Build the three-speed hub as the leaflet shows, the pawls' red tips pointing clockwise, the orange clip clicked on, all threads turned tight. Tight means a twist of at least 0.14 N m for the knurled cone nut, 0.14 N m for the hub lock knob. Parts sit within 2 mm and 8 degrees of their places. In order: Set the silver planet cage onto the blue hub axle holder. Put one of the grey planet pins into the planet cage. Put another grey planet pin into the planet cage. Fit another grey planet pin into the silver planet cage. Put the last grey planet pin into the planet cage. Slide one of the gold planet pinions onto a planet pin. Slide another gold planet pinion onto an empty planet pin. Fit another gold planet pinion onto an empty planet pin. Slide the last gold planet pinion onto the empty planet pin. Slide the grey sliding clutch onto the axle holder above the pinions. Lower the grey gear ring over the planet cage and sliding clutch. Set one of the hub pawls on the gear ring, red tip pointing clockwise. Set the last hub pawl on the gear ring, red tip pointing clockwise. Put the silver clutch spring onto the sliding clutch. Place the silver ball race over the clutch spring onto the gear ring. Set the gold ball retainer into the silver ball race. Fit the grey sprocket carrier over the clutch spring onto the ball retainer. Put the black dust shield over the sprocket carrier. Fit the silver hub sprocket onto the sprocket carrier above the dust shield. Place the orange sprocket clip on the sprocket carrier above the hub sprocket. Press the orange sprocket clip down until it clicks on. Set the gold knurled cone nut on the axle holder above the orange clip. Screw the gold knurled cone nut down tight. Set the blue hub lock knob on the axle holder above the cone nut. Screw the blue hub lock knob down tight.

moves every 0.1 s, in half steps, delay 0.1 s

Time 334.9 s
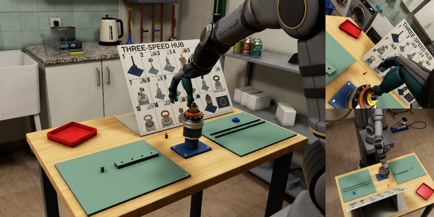C521 R513574453501600500444501583047t503516604i520576605m505576605e552504362

R520508525t502469493
R533508520t503476494
R542508507t502481494
R545508494t498485495
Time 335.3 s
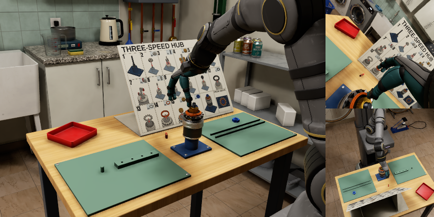C521 R513575458501600499444501583062t511502605i520576605m505576605e548506365

R541508477t496487495
R534508466t496485496
R523502470
R521500479t503507502
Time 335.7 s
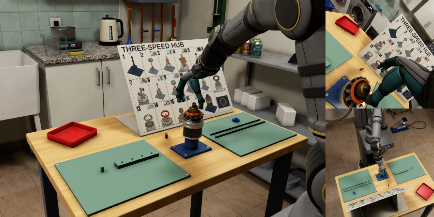C521 R519576456501600499444501583071t509492601i520576605m505576605e553504363

R504500477t504511504
R485500469
R481500473
hold
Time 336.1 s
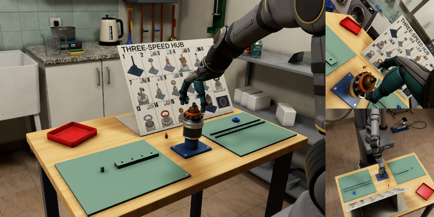C521 R520576450500600500444500583063t512501604i520576605m505576605e559502359

hold
hold
R501500498500484500500t500503500i500498500m500497500
R504500498500468500500t500509500i500492500m500491500
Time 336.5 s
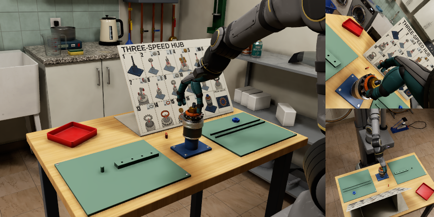C521 R519576449500600500444501583062t512502604i520576605m505576605e559502359

R505498497500456500500t500512500i500488500m500488500
R507498498499452502500t500512500i500489500m500488500
R505500497499452502500t500504500i500499500m500498500
R505500497499452502500t501514498i499494499m500494499
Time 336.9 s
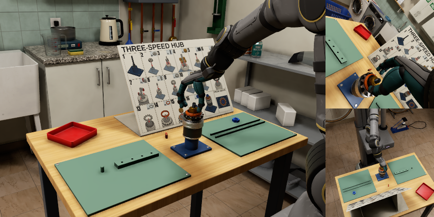C521 R520575448501600500427501568040t513513604i520566606m505565605e559502361

R505500497500452500500t502526493i498487497m500488496
R505500497500452500500t503533488i498482496m500484494
R504500498500452500500t502528490i499488497m500489496
R503500500500454500500t498494501i501507502m500507503e475514529
